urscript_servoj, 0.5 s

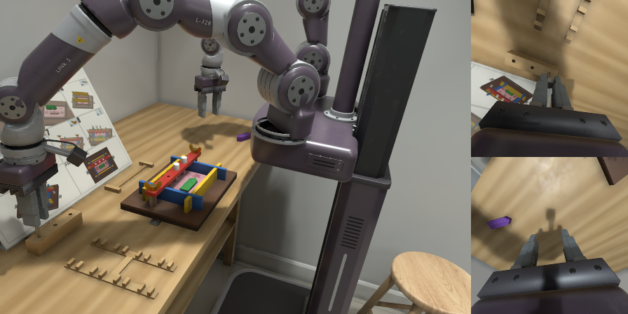R joints -10 9 36 110 0 25 41, 361 -134 119, -1 0 -100, 51 86 -1, 47. L joints 39 47 19 68 0 45 -29, 444 505 80, 1 1 -100, -19 98 0, 14. Torso joints 687. Base. Camera -48 911 494, 25 -87 -43, -94 -32 9
servoj([-0.1758, 0.1552, 0.6319, 1.9272, 0.0024, 0.4334, 0.7097]) # right
rq_move(128) # right
servoj([0.6886, 0.8253, 0.3321, 1.1929, 0.0011, 0.7795, -0.5024]) # left
rq_move(217) # left
set_torso([0.687])
set_base([0.000, 0.000, 0.0000])

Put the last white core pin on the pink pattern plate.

servoj([0.6206, 0.5149, 0.4128, 1.4802, -0.0003, 0.7251, -0.4334]) # left
rq_move(255) # left
set_base([0.000, 0.000, 0.0002])
